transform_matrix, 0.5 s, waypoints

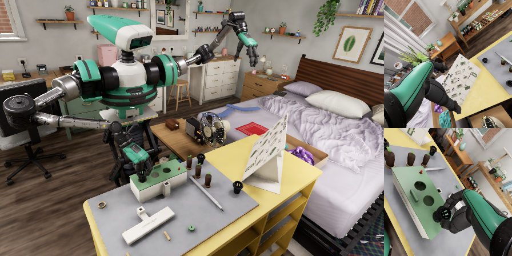R 401 -123 946, 0 0 -100, 87 49 0, 33, tips 15 22 124, 24 69 126, 7 72 126, -10 42 56, -22 42 51. L 368 469 1358, 0 0 -100, -100 0 0, 96, tips 15 12 123, 24 -105 124, 6 -106 125, -10 -40 66, -21 -39 59. Base. Camera 1116 -424 1583, -69 54 -48, 59 80 6
right matrix: -0.492 0.871 0.001 0.401 0.871 0.492 0.000 -0.123 -0.001 0.001 -1.000 0.946; gripper: 0.033; thumb: 0.015 0.022 0.124; index: 0.024 0.069 0.126; middle: 0.007 0.072 0.126; ring: -0.010 0.042 0.056; little: -0.022 0.042 0.051
left matrix: -0.001 -1.000 0.004 0.368 -1.000 0.001 0.002 0.469 -0.002 -0.004 -1.000 1.358; gripper: 0.096; thumb: 0.015 0.012 0.123; index: 0.024 -0.105 0.124; middle: 0.006 -0.106 0.125; ring: -0.010 -0.040 0.066; little: -0.021 -0.039 0.059
base: 0.000 0.000 0.000

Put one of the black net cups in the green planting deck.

right matrix: -0.492 0.870 -0.004 0.401 0.870 0.492 -0.007 -0.123 -0.004 -0.007 -1.000 0.908; gripper: 0.016; thumb: 0.017 0.037 0.121; index: 0.023 0.061 0.124; middle: 0.006 0.062 0.122; ring: -0.011 0.042 0.056
left matrix: -0.001 -1.000 0.004 0.369 -1.000 0.001 0.002 0.469 -0.002 -0.004 -1.000 1.358; index: 0.023 -0.106 0.124; little: -0.021 -0.039 0.060
